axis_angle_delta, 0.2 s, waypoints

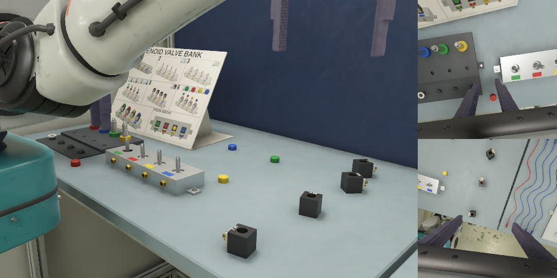R 360 -420 309, 0 0 -100, 0 -100 0, 128. L 455 204 81, 0 0 -100, -15 -99 0, 40. Base. Camera -188 -635 339, 77 58 -28, 60 -80 1

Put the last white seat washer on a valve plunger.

right position: 0.0 0.0 0.0; rotation: -1.00 -0.09 -0.02 0.1
left position: 0.2 5.0 -0.4; rotation: 0.96 0.28 0.01 0.3
base: 0.0 0.0 0.0
